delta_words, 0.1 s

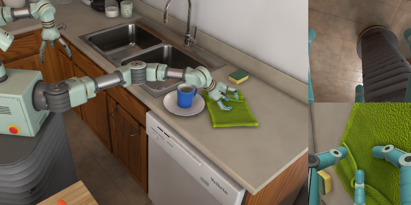R 378 906 1150, 72 68 14, -69 72 5, 45, tips 0 -31 147, 28 14 146, -26 15 146. L -517 807 1422, 0 100 0, 99 0 -12, 142, tips 0 82 147, 71 -41 147, -71 -41 147. Camera 936, 1 62 78, 100 -1 0

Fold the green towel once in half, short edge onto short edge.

R right 1 away 4 tipnear 1 open 14t500496500i509510501m496502500 L right 0 tipaway 0
